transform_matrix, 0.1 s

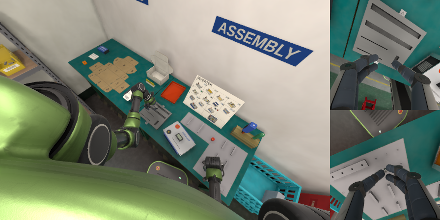R 239 -242 68, 14 6 -99, 57 81 12, 1, tips 0 -9 146, 12 11 148, -12 8 147. L 516 306 149, 0 -1 -100, 5 -100 1, 30, tips 0 24 146, 12 -23 146, -12 -23 146. Base. Camera 93 24 1015, 45 18 -87, 36 -93 0
right matrix: -0.808 0.573 0.135 0.239 0.583 0.810 0.057 -0.242 -0.077 0.125 -0.989 0.068; gripper: 0.001; thumb: 0.000 -0.009 0.146; index: 0.012 0.011 0.148; middle: -0.012 0.008 0.147
left matrix: 0.999 0.054 -0.003 0.516 0.054 -0.999 -0.007 0.306 -0.003 0.007 -1.000 0.149; gripper: 0.030; thumb: 0.000 0.024 0.146; index: 0.012 -0.023 0.146; middle: -0.012 -0.023 0.146
base: 0.000 0.000 0.000

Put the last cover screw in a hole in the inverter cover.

right matrix: -0.577 0.803 0.150 0.247 0.814 0.580 0.029 -0.180 -0.064 0.139 -0.988 0.096; gripper: 0.000; thumb: 0.000 -0.007 0.145; index: 0.012 0.007 0.147
left matrix: 0.999 0.054 -0.003 0.517 0.054 -0.999 -0.007 0.306 -0.003 0.006 -1.000 0.149; thumb: 0.000 0.025 0.145; index: 0.012 -0.023 0.147; middle: -0.012 -0.023 0.147
